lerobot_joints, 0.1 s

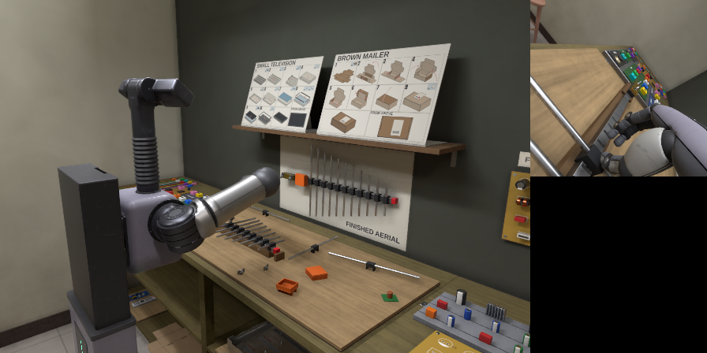R joints 109 7 66 83 -40 -34 -40, 450 203 74, 0 11 -99, -2 99 11, 17, tips 12 26 104, 19 55 105, 5 56 105, -9 34 55. Torso joints 680. Base. Camera -330 -981 572, 62 75 -22, 77 -63 0
{"j1.pos": 109.3, "j2.pos": 6.5, "j3.pos": 66.4, "j4.pos": 82.8, "j5.pos": -39.8, "j6.pos": -34.5, "j7.pos": -40.2, "grip.pos": 21, "thumb_x.pos": 12.0, "thumb_y.pos": 26.0, "thumb_z.pos": 103.6, "index_x.pos": 19.4, "index_y.pos": 55.3, "index_z.pos": 105.4, "middle_x.pos": 4.9, "middle_y.pos": 55.8, "middle_z.pos": 105.5, "ring_x.pos": -8.6, "ring_y.pos": 33.7, "ring_z.pos": 55.2, "t1.pos": 679.7, "forward.pos": 0.0, "left.pos": 0.0, "turn_left.pos": 0.0}

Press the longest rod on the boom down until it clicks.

{"j1.pos": 112.1, "j2.pos": 10.6, "j3.pos": 68.9, "j4.pos": 83.6, "j5.pos": -38.5, "j6.pos": -39.9, "j7.pos": -41.0, "grip.pos": 32, "thumb_x.pos": 13.9, "thumb_y.pos": 17.6, "thumb_z.pos": 105.8, "index_x.pos": 19.4, "index_y.pos": 54.6, "index_z.pos": 105.3, "middle_x.pos": 4.9, "middle_y.pos": 55.9, "middle_z.pos": 105.4, "ring_x.pos": -8.7, "ring_y.pos": 33.7, "ring_z.pos": 55.3, "t1.pos": 679.7, "forward.pos": 0.0, "left.pos": 0.0, "turn_left.pos": 0.0}
